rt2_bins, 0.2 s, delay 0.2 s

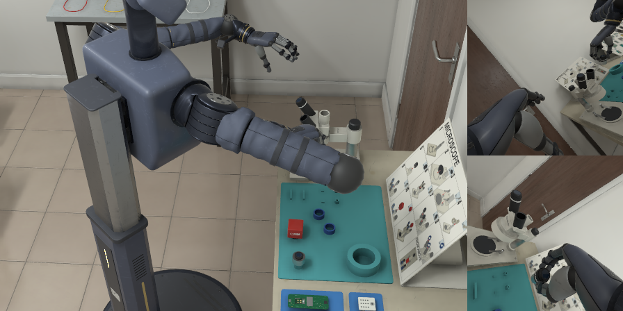R 413 -252 995, 33 -31 -89, 94 1 34, 22, tips 14 28 124, 24 65 125, 7 65 125, -10 43 56, -22 42 51. L 629 108 1031, 22 -61 -76, -20 74 -65, 96, tips 15 12 123, 21 -106 124, 4 -106 125, -13 -107 122, -28 -104 102. Base. Camera -678 -1184 2255, 48 57 -66, 75 -66 -3

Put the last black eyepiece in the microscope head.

0 137 149 139 125 124 127 235 128 128 128 128 128 128 128 128 128 128 128 128 128 128 128 128 128 128 128 128 128 0 128 128 128 128 128 128 128 128 128 128 128 128 128 128 128 128 128 128
